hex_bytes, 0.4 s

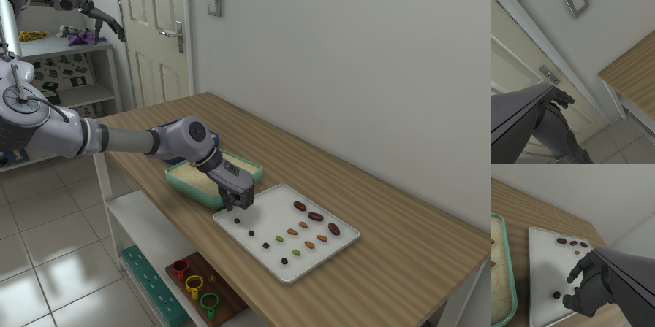R -15 554 728, 0 100 0, 100 0 -6, 10, tips 15 29 124, 22 64 126, 5 43 74, -11 40 66, -27 37 59. L -573 363 1620, 0 100 0, -80 0 -60, 96, tips 15 12 123, 26 -105 124, 5 -106 125, -16 -106 122, -40 -102 103. Base. Camera 613, 0 51 86, 100 -1 0

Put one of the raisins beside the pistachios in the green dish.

8218079FB800800800EB680C81C8008037DC800800800800800800800800800800800800800800800800000800800800800800800800800800800800800800800800800800800
